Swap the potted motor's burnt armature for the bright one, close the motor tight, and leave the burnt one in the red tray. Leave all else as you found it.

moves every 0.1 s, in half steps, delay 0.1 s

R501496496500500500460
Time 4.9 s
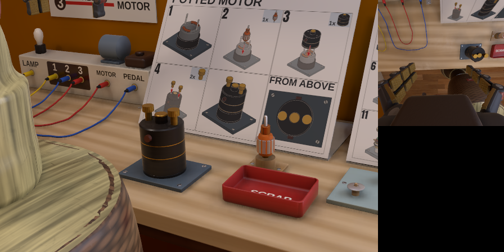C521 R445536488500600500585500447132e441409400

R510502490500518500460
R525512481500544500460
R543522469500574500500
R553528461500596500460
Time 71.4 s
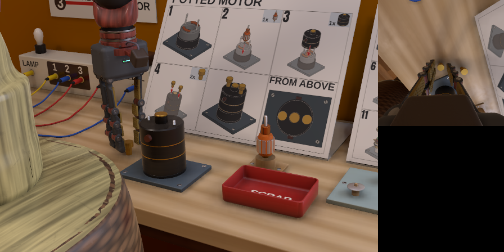C521 R467593484500600500583500555032e454434431

hold
R499476497500510500500
R501454498500524500540
R501422498500540500540
R503406492500554500540
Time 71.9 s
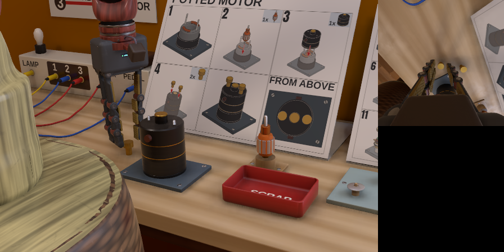C521 R467587485500600501589500546032e453429426

R510394485500566500540
R523402470499574502540
R544432447499574502540
R558466426497572501540
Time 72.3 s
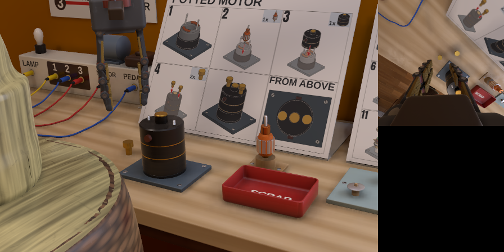C521 R470568481500600501600500501058e452419411

R566488415497566501534
R564496418498560499500
R550508435498550499500
R531516458498538499500
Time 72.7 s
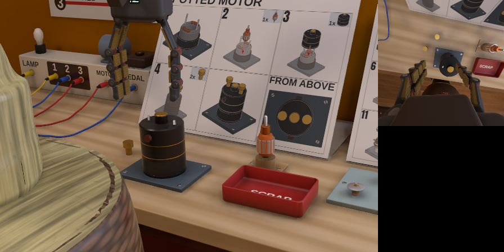C521 R481565467499600501593501462089e454416404

R515514479498522499500
hold
hold
hold
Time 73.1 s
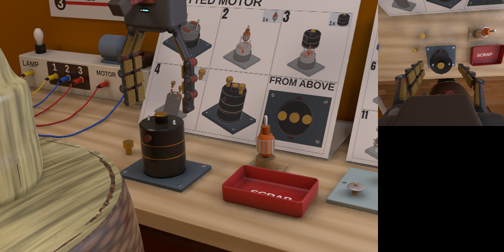C521 R485568462500600501584501446096e456417403

hold
R501516498
R501536498
R501550498
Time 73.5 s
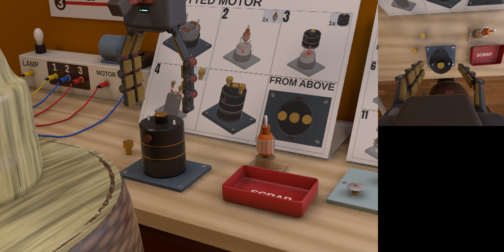C521 R485570462500600500584500446096e457418406

R501550498
R501548496
R501540496
R501524496
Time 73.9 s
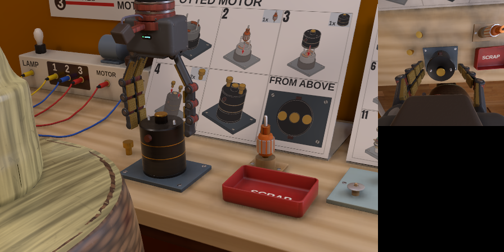C521 R485580462500600500584500446096e460422411

hold
hold
R499496497500500500468
hold
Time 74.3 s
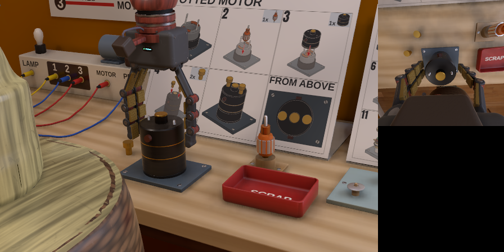C521 R485583462500600500584500446096e461424413

hold
hold
hold
hold
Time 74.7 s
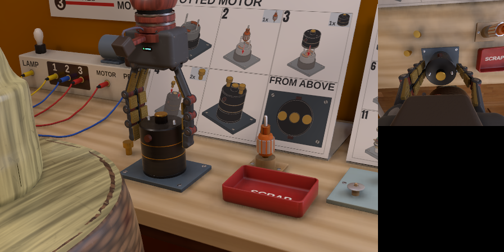C521 R485583462500600500584500446079e461424413

hold
hold
hold
hold
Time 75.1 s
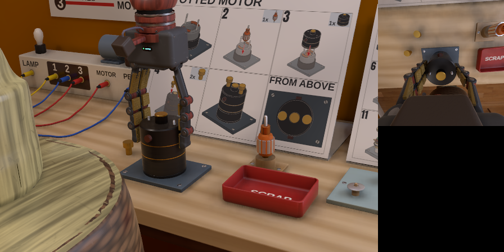C521 R485583462500600500584500446074e461424413

hold
hold
R501484498
R501468498
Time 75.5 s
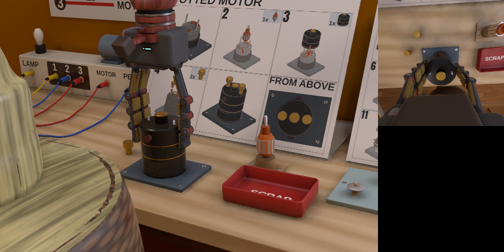C521 R485583462500600500584500446074e461424413

R501442498
R499424497
R494412498
R484414501
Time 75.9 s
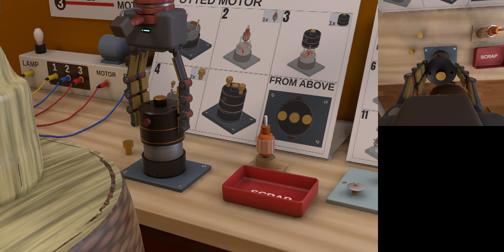C521 R485571462500600501584500446074e456417403

R450442512
R415474524
R394494531
R390498533
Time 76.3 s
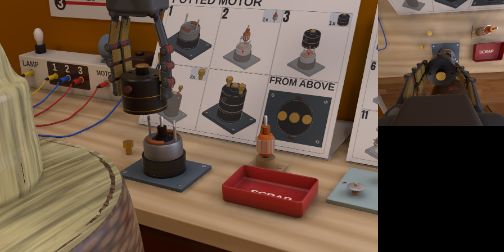C521 R473562465501600500584499446074e449414400

R396514528
R406536523
R434564515
R461584507
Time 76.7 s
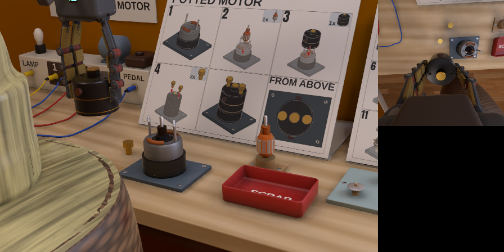C521 R453567471501600500584499446074e444417408

R484594501
R497590498
R501570496
R501550496
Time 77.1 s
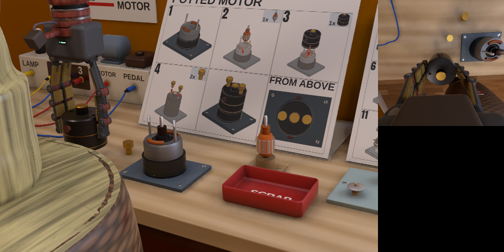C521 R450583472500600499584500446074e444424419

R499530497
R501522496
R501510498
hold
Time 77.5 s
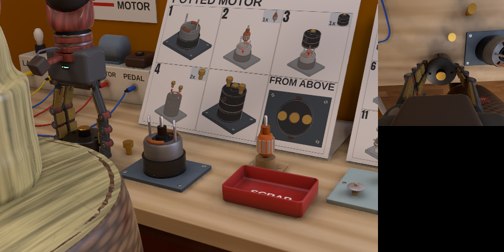C521 R450592472500600500584500446074e445430425

R501498498
hold
hold
R501498496500500500518
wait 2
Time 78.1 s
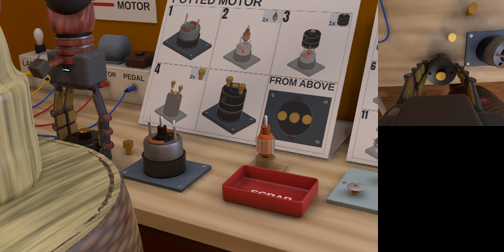C521 R450592472500600500584500446074e445430425

hold
hold
hold
hold
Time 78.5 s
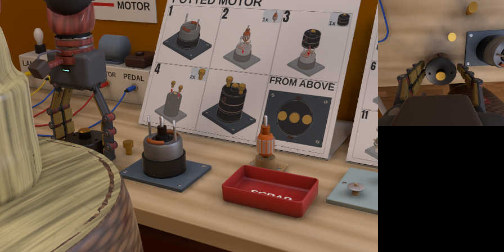C521 R450593472500600500584500446092e445430425

hold
R501474498
R501448498500504500460
R501414498501524498460
R503396495500552500460
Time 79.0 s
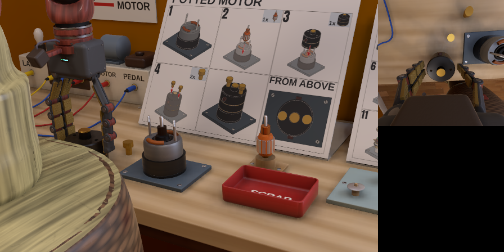C521 R450584472500600500581500441092e444424418

R519392494500582500500
R540406488499602502500
R572440480497610501460
R598474471497608501460
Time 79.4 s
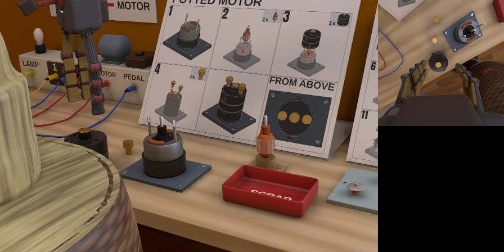C521 R457566470499600501530501404074e446416404

R614494465498604499460
R614500465498598499461
R598508468498586499500
R579520474498570496500
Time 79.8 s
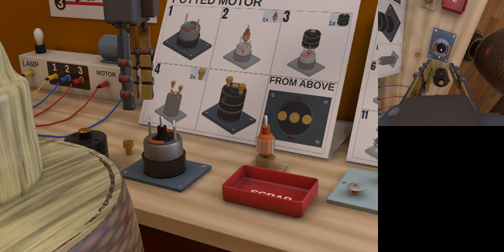C521 R479566464498600501463500407038e453416402

R546536483498542496500
R520548492499518497500
R503548495
R501538498501500498481
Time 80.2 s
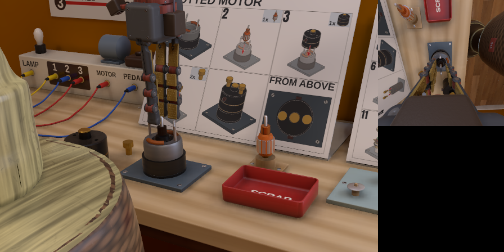C521 R485575462499600500446499416026e458420408

R499520497
hold
hold
hold
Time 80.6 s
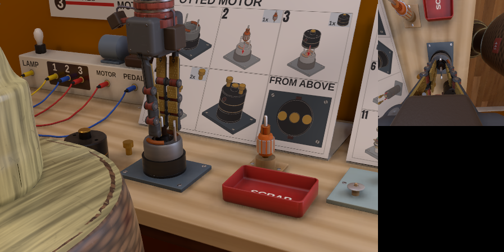C521 R485578462500600500446500416025e459421410

hold
hold
hold
hold
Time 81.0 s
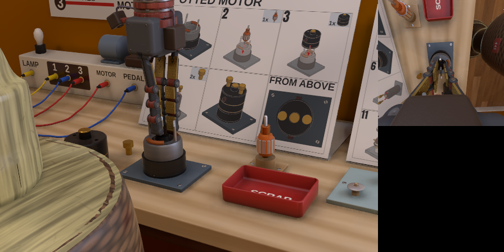C521 R485578462500600500446500416014e459421410

hold
hold
hold
R502482497
R502462497
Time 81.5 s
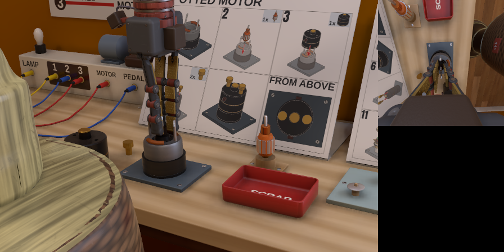C521 R485578462500600500446500416014e459421410

R501436498
R499418497
R501398496
R507392493501500503500
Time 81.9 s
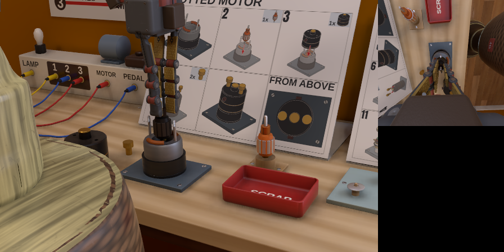C521 R485565462500600501446501416013e454414399

R534422479509500516500
R561468462516500530500
R582502448523498540500
R589514445525498541500
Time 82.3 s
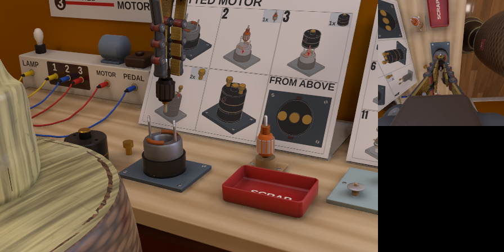C521 R490552458490599507447500415013e454412391

R587516444526498540500
R585516444524498539500
R583516443524498539500
R582520445523498540500
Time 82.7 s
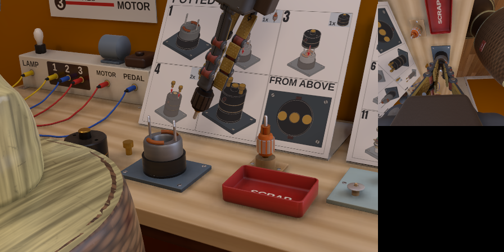C521 R511556446458587525448500415013e481421392

R577528449525498541500
R567542456523500540500
R553568466522500535500
R537588475517500529500
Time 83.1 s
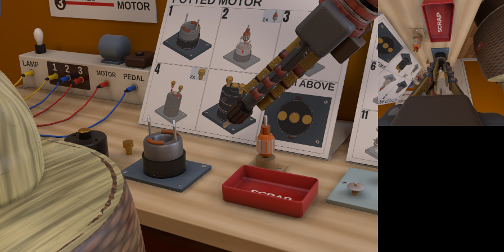C521 R526563436436566538448500414013e510439390

R519584484512500521500
R508564491508500513500
R499532497504500505500
R496510499
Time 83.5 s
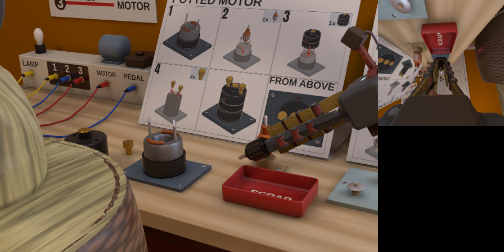C521 R531579433427553544449500414013e524456389

hold
hold
R498498499
hold
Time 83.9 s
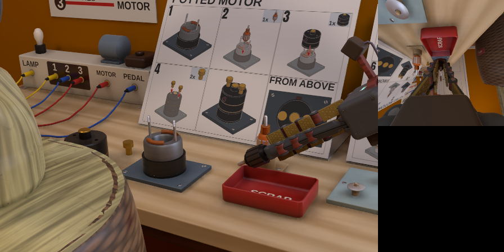C521 R531579433427553543449500414013e524456389

hold
R494496501
hold
hold
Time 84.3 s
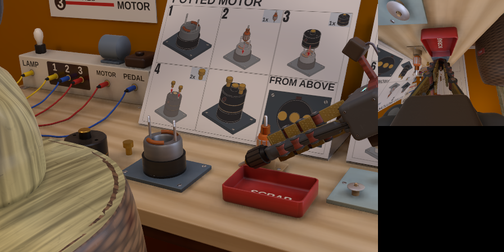C521 R531580433427553543449500414013e524456389

hold
R502516497
R506534495502500501500
R507542493
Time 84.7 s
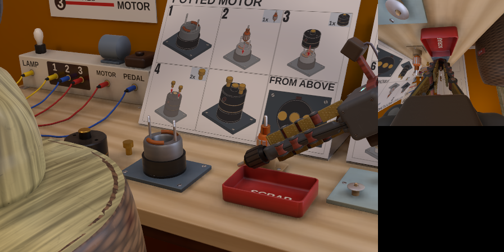C521 R531582433427553543449500414013e526459390

R510536492
R507528493
R503522495
R502510497
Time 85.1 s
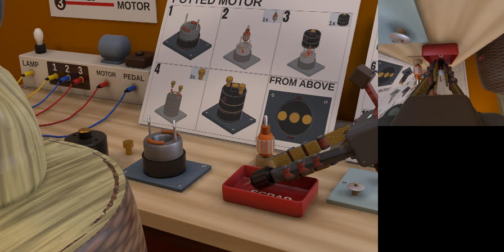C521 R533589432427552544449500414013e529464389

hold
hold
hold
R497498501498500499518
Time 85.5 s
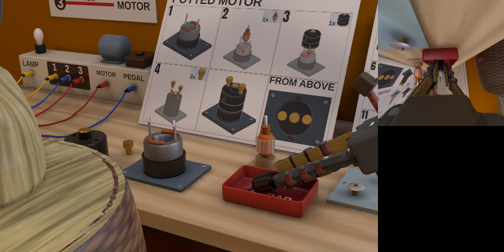C521 R534591431427552544449500414013e530466389

hold
hold
hold
hold
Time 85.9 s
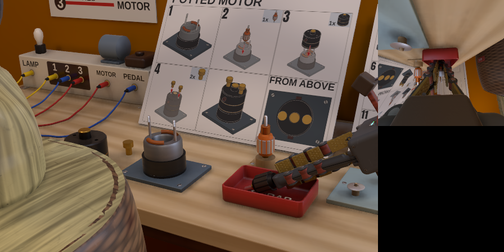C521 R534591431427552543449500414016e530466389

R496496499
hold
hold
hold
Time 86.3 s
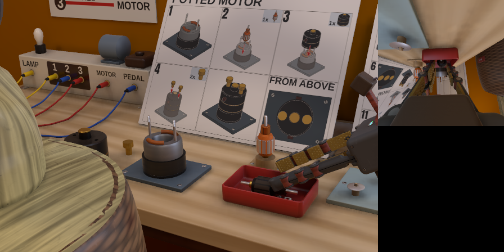C521 R534591431427553543449500414032e529466389

hold
hold
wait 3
R498476499496500492500
R498452499491500484500
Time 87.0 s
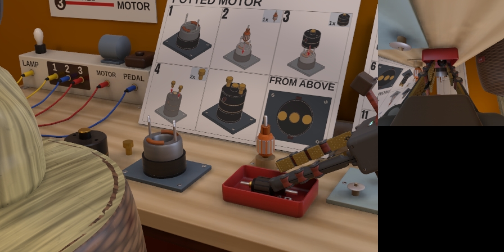C521 R534590431427554543449500414032e528464389

R500422500485502475500
R499408502482502470508
R499408516479500464500
R497422529477500462500
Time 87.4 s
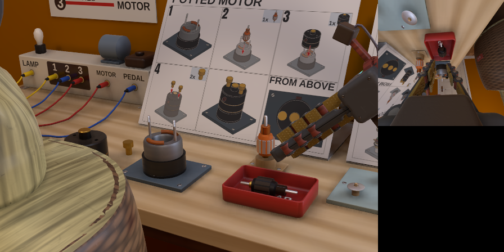C521 R534574432441572537447500415032e512442390

R493446541477500462500
R493462546477500462500
R489476551476500464500
R486482556475500463500
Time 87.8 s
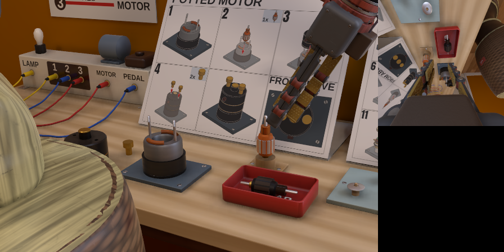C521 R533566442462590523447500415040e493428395

R484488562476500461500
R485488565477500460500
R484490562477500462500
R486496559479502464500
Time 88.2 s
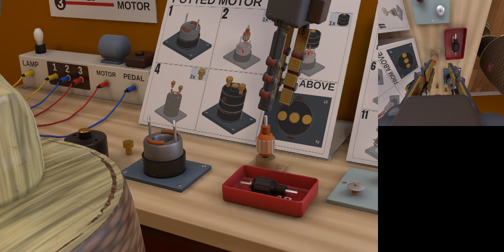C521 R530564454488599507447499415040e480422402

R490512542487502474500
R493524524495500487500
R497522505
R501508498500500500500
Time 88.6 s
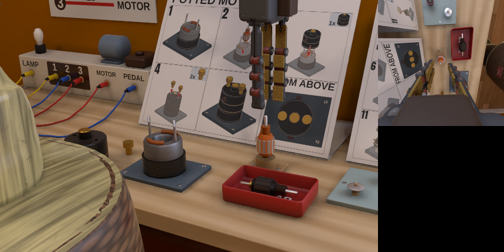C521 R528568461500600500447500415040e477424408

R501498496
hold
hold
hold
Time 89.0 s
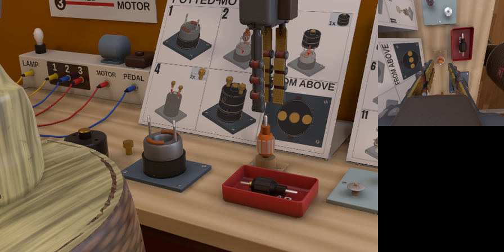C521 R529568461500600500446500416040e477424408

hold
R501498498
hold
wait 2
R499512497500500500487
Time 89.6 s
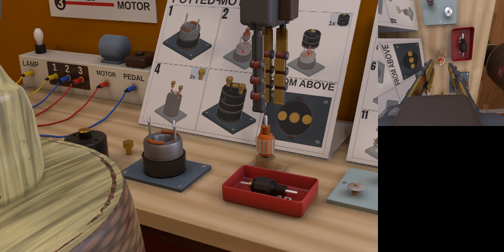C521 R529568461500600500446500416040e477424408

R499528497
R499540497
R498538499
R498534499
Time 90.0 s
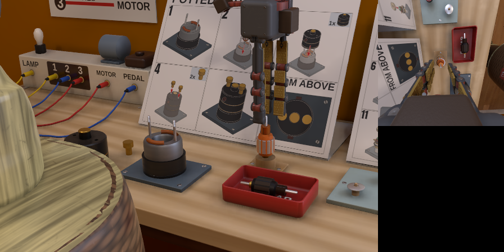C521 R529575461499600499446499416034e480427411

R498524499
R499514497
R498504496
hold
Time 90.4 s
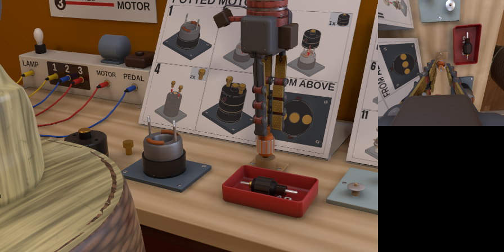C521 R529579461500600500446500416027e482429413

R498496499500500500480
hold
hold
hold
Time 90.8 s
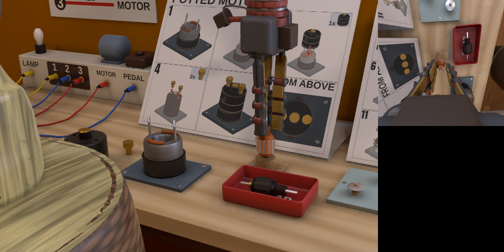C521 R529579461500600500446500416022e482429413

hold
hold
hold
hold
